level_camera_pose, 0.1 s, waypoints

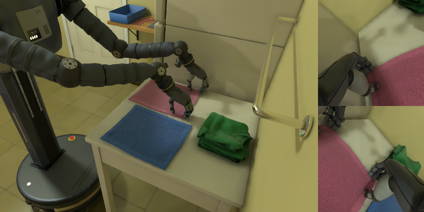R 112 604 743, 0 100 0, 99 0 -15, 36, tips 15 21 124, 21 73 125, 4 72 126, -13 73 122, -27 75 109. L 209 605 921, 0 100 1, -95 0 31, 36, tips 15 -21 124, 21 -72 125, 4 -72 125, -13 -72 122, -28 -75 110. Base. Camera 1422, 2 61 79, 100 -4 0
R528651436500600500599500485036t500500500i500500500m500500500r500500500l500500500 L552651480500600501405500531036t500500500i500500500m500500500r500500500l500500500 B500500500

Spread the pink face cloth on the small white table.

R528652436500600500599500486036m500499500r500499500 L552652480500600500404500530036r500499500
